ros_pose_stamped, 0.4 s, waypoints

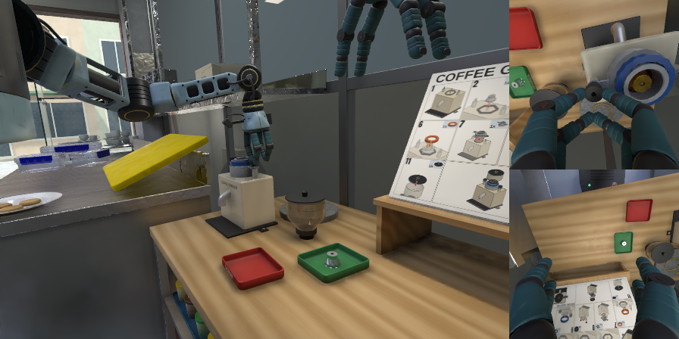R 564 -78 389, 0 0 -100, 0 100 0, 112, tips 19 -66 131, 19 66 131, -19 66 131, -19 -66 131. L 558 367 205, 8 0 -100, 3 100 0, 18, tips 19 17 130, 19 -18 131, -19 -6 127, -19 5 127. Base. Camera 256 -387 324, 35 92 -18, 93 -36 -6
right_pose: {position: {x: 0.5642, y: -0.0778, z: 0.3892}, orientation: {x: 0.000, y: -1.000, z: 0.001, w: 0.001}}
right_gripper: {position: 0.1117}
right_thumb: {thumb_x: 0.0186, thumb_y: -0.0658, thumb_z: 0.1312}
right_index: {index_x: 0.0186, index_y: 0.0657, index_z: 0.1312}
right_middle: {middle_x: -0.0186, middle_y: 0.0657, middle_z: 0.1312}
right_ring: {ring_x: -0.0186, ring_y: -0.0657, ring_z: 0.1312}
left_pose: {position: {x: 0.5580, y: 0.3674, z: 0.2054}, orientation: {x: 0.017, y: 0.999, z: -0.001, w: 0.041}}
left_gripper: {position: 0.0182}
left_thumb: {thumb_x: 0.0185, thumb_y: 0.0167, thumb_z: 0.1304}
left_index: {index_x: 0.0186, index_y: -0.0177, index_z: 0.1312}
left_middle: {middle_x: -0.0186, middle_y: -0.0063, middle_z: 0.1268}
left_ring: {ring_x: -0.0186, ring_y: 0.0050, ring_z: 0.1266}
base: {forward: 0.0000, left: 0.0000, turn_left: 0.000}

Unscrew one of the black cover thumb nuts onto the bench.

right_pose: {position: {x: 0.5642, y: -0.0777, z: 0.3893}, orientation: {x: 0.000, y: -1.000, z: 0.000, w: 0.001}}
left_pose: {position: {x: 0.5560, y: 0.3775, z: 0.2063}, orientation: {x: -0.266, y: 0.963, z: 0.012, w: 0.041}}
left_gripper: {position: 0.0035}
left_thumb: {thumb_x: 0.0186, thumb_y: 0.0016, thumb_z: 0.1246}
left_index: {index_x: 0.0186, index_y: 0.0084, index_z: 0.1182}
left_middle: {middle_x: -0.0186, middle_y: 0.0046, middle_z: 0.1214}
left_ring: {ring_x: -0.0186, ring_y: -0.0059, ring_z: 0.1210}
base: {forward: -0.0001, left: 0.0000, turn_left: 0.000}
